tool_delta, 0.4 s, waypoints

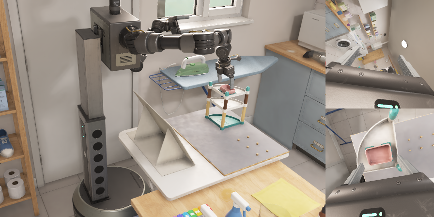R 390 836 1833, 20 97 11, 50 0 -87, 94. L 190 612 2193, 95 -20 -22, -28 -84 -46, 110. Base. Camera 2010, 2 48 87, 100 -4 0

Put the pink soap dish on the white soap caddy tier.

R460500434500500500500 L500501499 B500500500
